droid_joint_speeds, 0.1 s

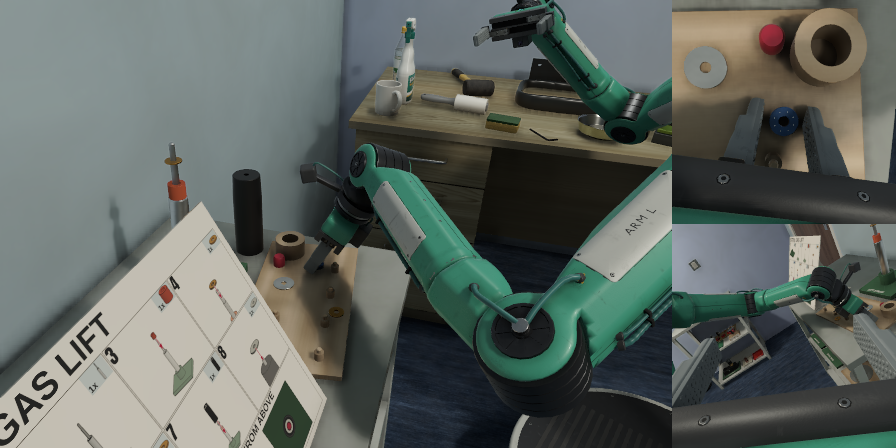R joints 41 28 -24 109 -63 70 -26, 519 -52 348, -17 98 -7, 94 14 -31, 110. L joints 24 54 -31 108 -145 81 54, 597 416 24, 44 17 -88, 35 -94 0, 33. Torso joints 607. Camera 99 1016 549, 53 -69 -50, -78 -63 4

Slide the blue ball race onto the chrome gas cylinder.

[0.00, 0.00, 0.00, 0.00, 0.00, 0.00, 0.00, 0.00, 0.00, 0.00, 0.00, 0.00, 0.00, 0.00, 0.00, 0.70, 0.000]
